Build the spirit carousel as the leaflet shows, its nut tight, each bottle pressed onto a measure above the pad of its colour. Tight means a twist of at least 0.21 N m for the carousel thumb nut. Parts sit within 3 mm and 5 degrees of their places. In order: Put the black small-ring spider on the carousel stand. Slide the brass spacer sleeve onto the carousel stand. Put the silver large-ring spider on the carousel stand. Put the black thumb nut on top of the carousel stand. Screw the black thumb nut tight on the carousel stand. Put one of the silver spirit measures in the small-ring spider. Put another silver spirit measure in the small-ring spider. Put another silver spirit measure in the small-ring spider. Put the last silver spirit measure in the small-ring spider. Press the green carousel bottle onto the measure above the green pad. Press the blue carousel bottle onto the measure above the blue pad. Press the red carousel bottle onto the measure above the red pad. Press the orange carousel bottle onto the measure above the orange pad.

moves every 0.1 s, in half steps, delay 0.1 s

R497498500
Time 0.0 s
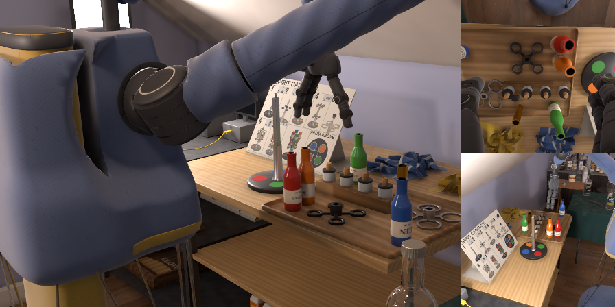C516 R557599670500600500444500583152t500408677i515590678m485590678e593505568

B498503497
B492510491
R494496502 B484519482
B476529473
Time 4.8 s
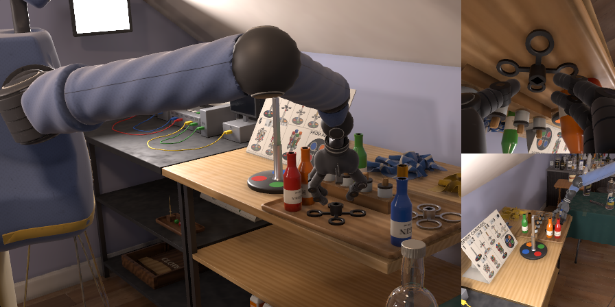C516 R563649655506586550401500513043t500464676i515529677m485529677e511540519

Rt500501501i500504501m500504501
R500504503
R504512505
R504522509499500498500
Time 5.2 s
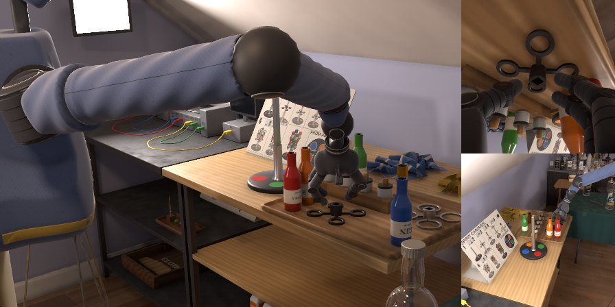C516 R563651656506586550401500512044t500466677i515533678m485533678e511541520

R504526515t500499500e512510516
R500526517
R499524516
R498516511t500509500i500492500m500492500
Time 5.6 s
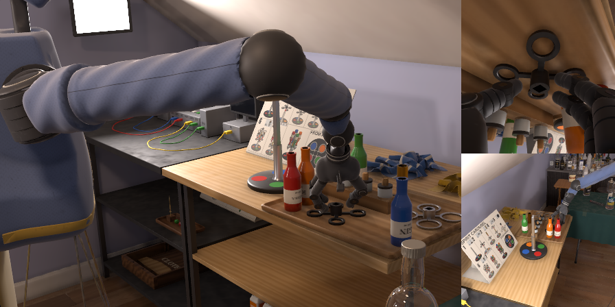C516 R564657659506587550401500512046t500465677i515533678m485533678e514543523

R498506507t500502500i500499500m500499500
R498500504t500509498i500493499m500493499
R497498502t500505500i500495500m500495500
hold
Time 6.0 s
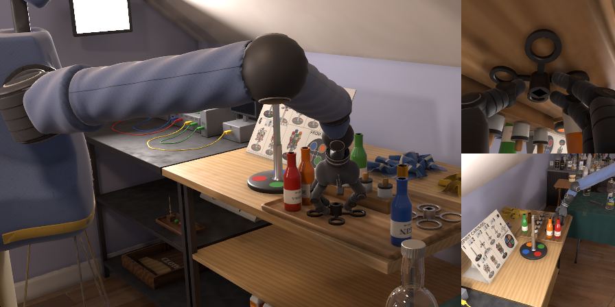C516 R564658659507586550401500513030t500474676i515526678m485526678e514544524

Rt500503500i500496500m500496500
R498492501i500498499m500498499
R498482501t500509497i500494498m500493498
R498468501t500514495i500490497m500489497
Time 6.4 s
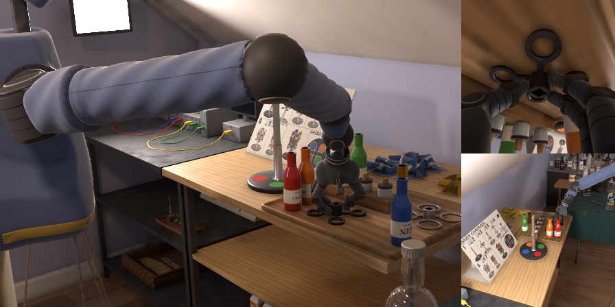C516 R564657659507586550401500513024t500476676i515522677m485524678e514543524

R498458501t500514495m500489496
R497462502m500487496
R497478502t500511496
R498492501t500510497i500495499m500489497
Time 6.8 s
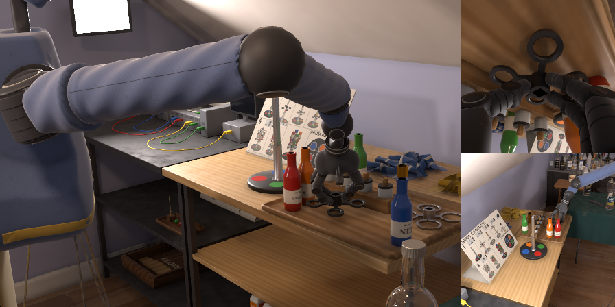C516 R564651660507586550401500513021t500478676i515520677m485524678e513540523

hold
Rt500509497i500496499m500490497
R498484501t500508497
R500460503i500497499m500491498e496480501
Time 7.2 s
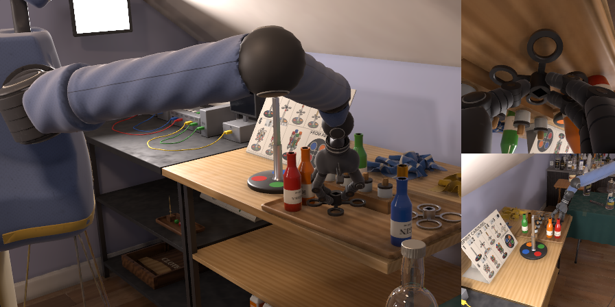C516 R564650659507586550401500513022t500478676i515520677m485524678e513540523

R503428508t500507498e492464503
R506396515500498500500e490452507
R505376524500496500500m500492498e490444513
R501366534t500507498i500498499e491438522
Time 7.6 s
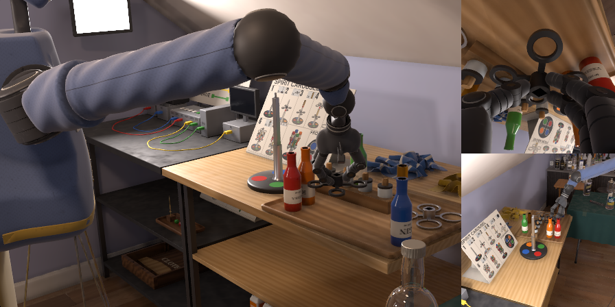C516 R565631662506586550401501511022t500477676i515520677m485524678e511530524

R489370553t500506498m500493498e498438537
R475380576498500501500e503438555
R462398593497502502500e510442570
R453410605496504501500e511446582
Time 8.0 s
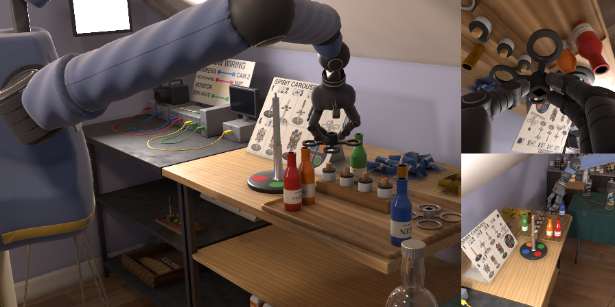C516 R561607676506587549401500512022t500477676i515520677m485524678e511516534

R447418609496506501500e510448587
R442426613496506501500e509450593
R442430616497506500500e507452600
R440436617497504500500t500505498e505456604
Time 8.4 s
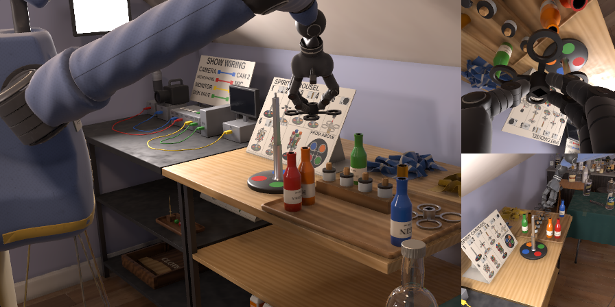C516 R550591699507588546401500516022t500477676i515520677m485524678e512504554

R437440617e502462606
R436444618498498501500i500499500e496462608
R438458611498494501500
R442476603498490501500t500507498i500498500
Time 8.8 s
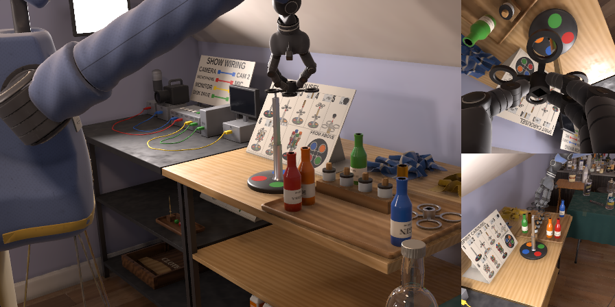C516 R537581723506589545401500515023t500477676i515520677m485524678e511496576

R454498579500488500500i500497499m500492498
R468520551500492500500
R484526525
hold
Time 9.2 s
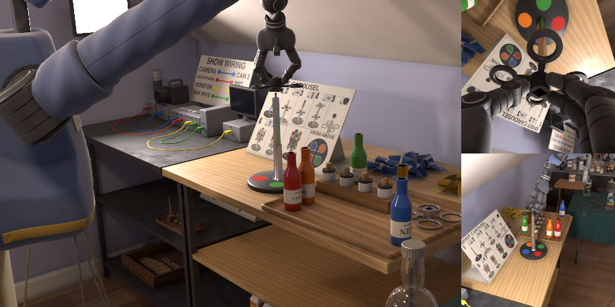C516 R530584735503590544400499509022t500477676i515520677m485524678e512497588

hold
hold
R496498501500498500500t500506499i500498500m500493498
hold
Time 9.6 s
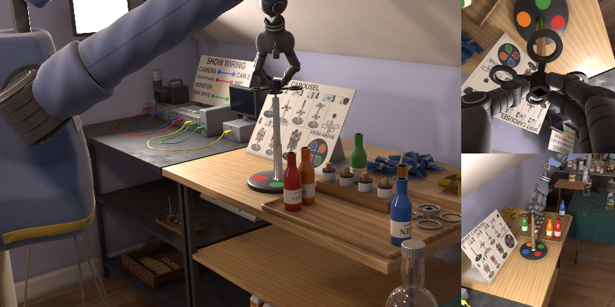C516 R530584735503590544400499509022t500477676i515520677m485524678e513497588

Rt500506498
R497500502t500505498i500499499m500494498
R493504500499502498500t500504498m500495498
R491510502t500503499m500495499e501500504
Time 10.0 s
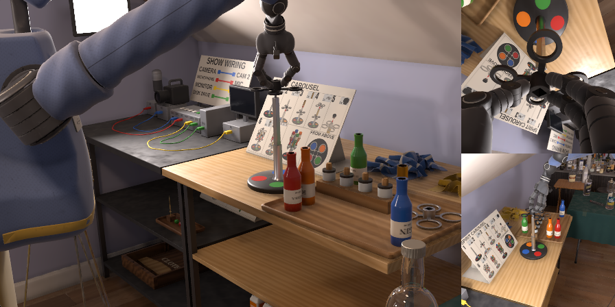C516 R530585735504590544400499509023t500477677i515520677m485524678e513497588

R493518500t500504499
R496526501t500506498m500493498
R498532501i500498500
R498540501
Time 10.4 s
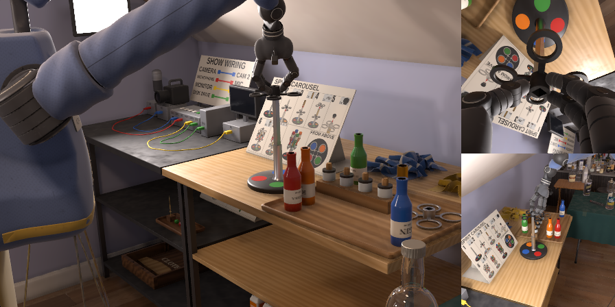C516 R530590735504590544400500509023t500477677i515520677m485524678e514499588

R497554502
R497572502e521540504
R496588501e523546508
R496596501e526554508
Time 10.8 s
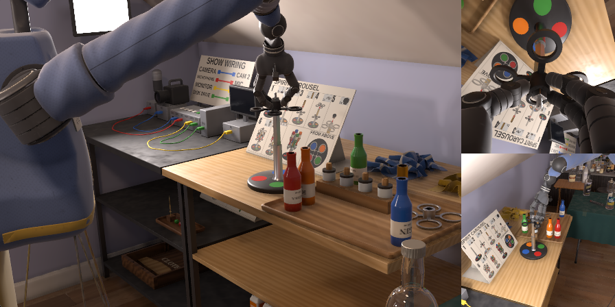C516 R530605735504590544400500509022t500477676i515520677m485524678e518507590

R496598501t500505498e526560508
R496592501e524560509
R496580501t500505499i500499500e520552507
R497556500
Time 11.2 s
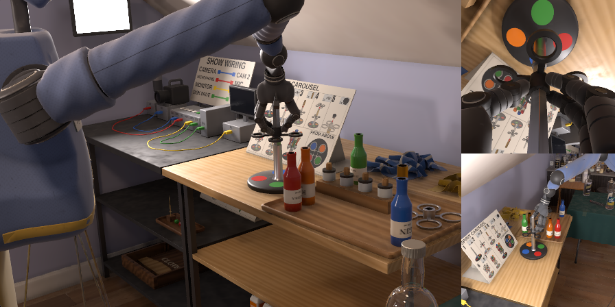C516 R530624735504590544400500509023t500477676i515520677m485524678e522517592

hold
R496502501
Rm500495499
R497500502t500504499
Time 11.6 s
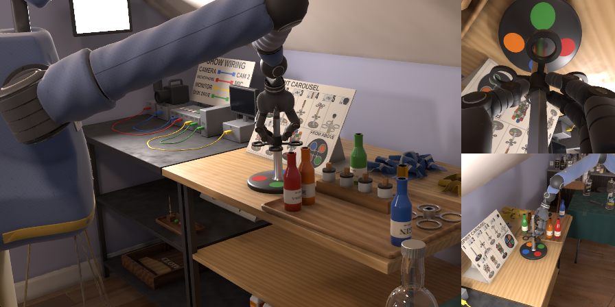C516 R530628735504590544400500509023t500477677i515520677m485524678e523519592

Rt500502499m500498499
Rt500499500i500501500m500499500
R497498502t500498500i500502500m500501500
Rt500497500i500503500m500503500
Rt500496500i500504500m500504500
Rt500493500i500508500m500507500
Rm500504500
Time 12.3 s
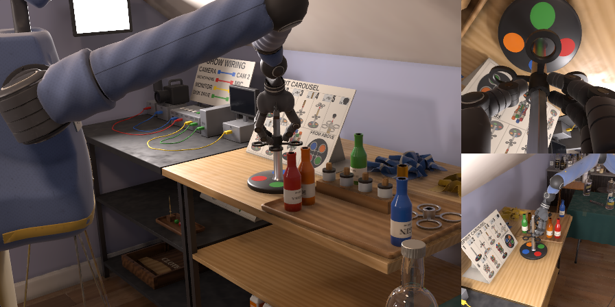C516 R529628735504590544400500509031t500472677i515523677m485528678e523519592

Rt500497500i500506501
hold
R497488492
R496472475
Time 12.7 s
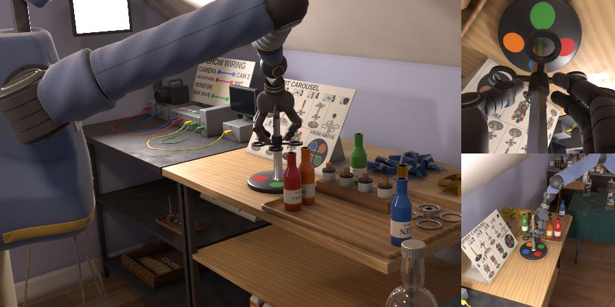C516 R529628735504590544400500509040t500468677i515530678m485531678e523519591

R494456452
R491450432
R506458421e487476420
R536472418497500500500e488484424
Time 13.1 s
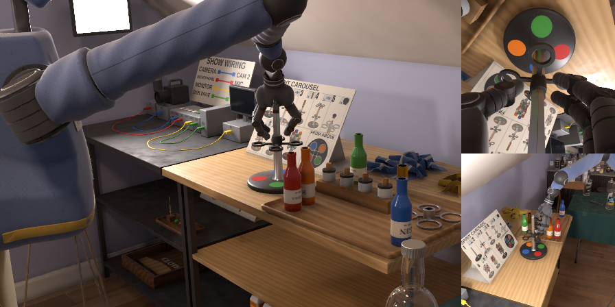C516 R528619724504590544400500510040t500468677i515530678m485531678e521514577

R573486421496502501500t500499500i500501500m500501500e491498432
R601498425496502501500e495508444
R619504431496504501500t500498500i500502500m500501500
R623504438494504499500
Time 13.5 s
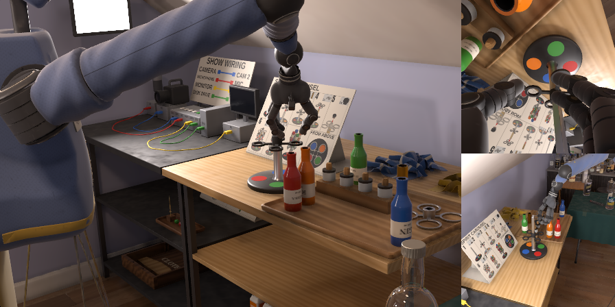C516 R545617707505590543401500511042t500467677i515531678m485531678e519514565

R624508442493506500500i500502500m500502500
R627510445494506499500e504510502
R628514447494508499500t500498500i500502500m500502500
R627514450493508498500
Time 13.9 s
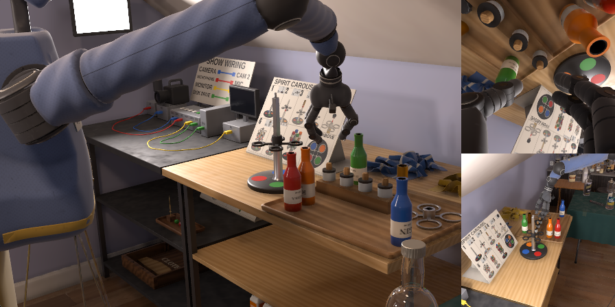C516 R572619695505592539401499514045t500466677i515533678m485533678e520516564

R627520453493506498500
R628524457494506499500e516526545
R620530463494506499500e518530554
R604538472e519536558
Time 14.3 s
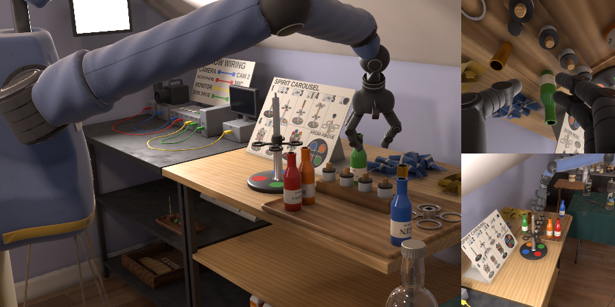C516 R599624684506593536402499518048t500464677i515534678m485534678e523521572

R575544487
R546546501498502497500
R520534507
R503516508
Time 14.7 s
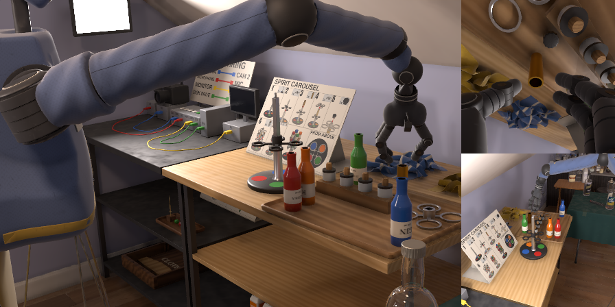C516 R614633682506594534402499519048t500464677i515534678m485534678e526528580

hold
hold
hold
R499506508
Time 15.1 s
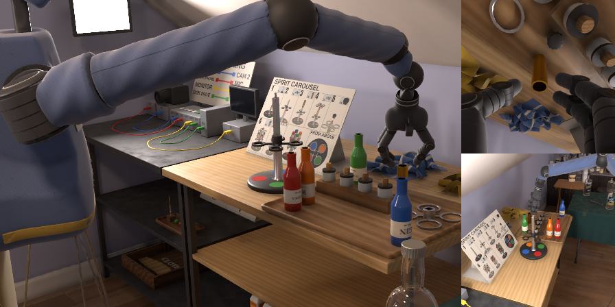C516 R614635682507594534402500520048t500464677i515534678m485534678e526528580

R501514514
R500524517499500498500
R500526513
R498526511
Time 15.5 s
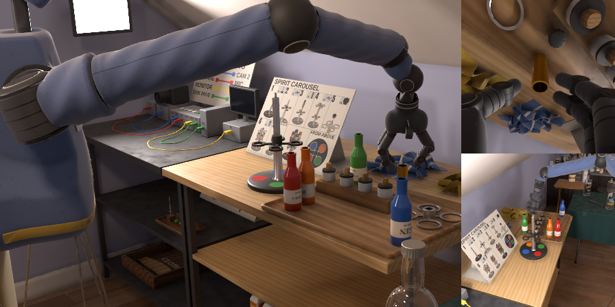C516 R615639685508594533402501520048t500464677i515534678m485534678e527531583

R499520508t500505500i500495500m500495500
R498512507t500513500i500487500m500487500
R498504504t500513500i500487500m500487500
Rt500503499i500497499m500497499
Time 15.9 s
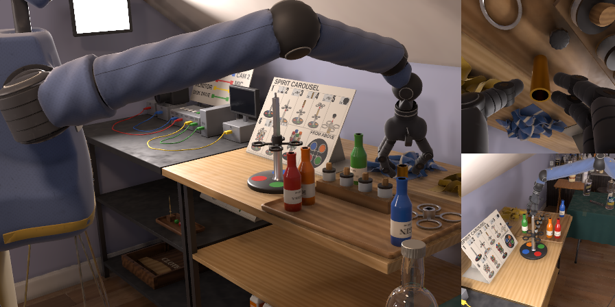C516 R615643686508594533402501520031t500473677i515526679m485526679e527533584

Rt500510497i500492498m500492498
Rt500515494i500489496m500489496
R498494501t500518493i500485495m500485495
R497486502t500516494i500487496
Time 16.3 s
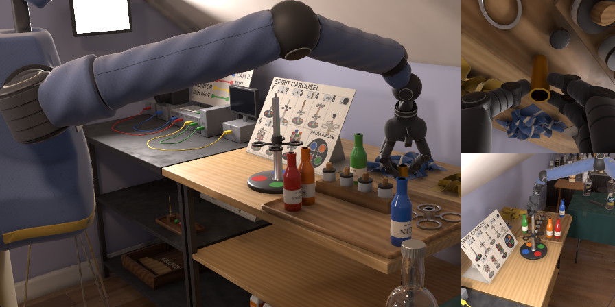C516 R615643686508594533402501520021t500479676i515521677m485522678e527533584

R497474502t500515495m500487496
R498462501i500488496
R498456501t500514495i500489496m500488496
R497468500t500513495m500489496
